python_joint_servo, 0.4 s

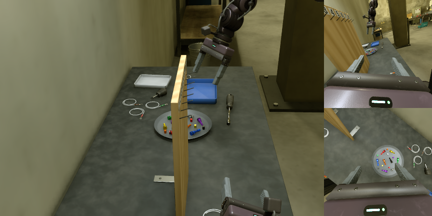R joints 6 127 -67 120 3 9 -100, 323 -501 244, 45 10 -89, 41 -91 11, 97. L joints 57 46 -100 80 -16 65 -166, 405 52 207, -28 -96 -7, -89 28 -36, 80. Torso joints 900. Base. Camera 668 589 737, -14 -87 -48, -98 19 -5
right.servo_j([0.109, 2.217, -1.163, 2.098, 0.054, 0.162, -1.751])
right.gripper.move(0.097)
left.servo_j([0.995, 0.809, -1.751, 1.405, -0.273, 1.135, -2.905])
left.gripper.move(0.080)
torso.move(0.900)
base.move(0.000, 0.000, 0.000)

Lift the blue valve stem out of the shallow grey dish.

right.servo_j([0.045, 1.882, -1.176, 1.837, 0.140, 0.195, -1.866])
right.gripper.move(0.028)
left.servo_j([0.994, 0.812, -1.752, 1.409, -0.270, 1.134, -2.910])
left.gripper.move(0.022)
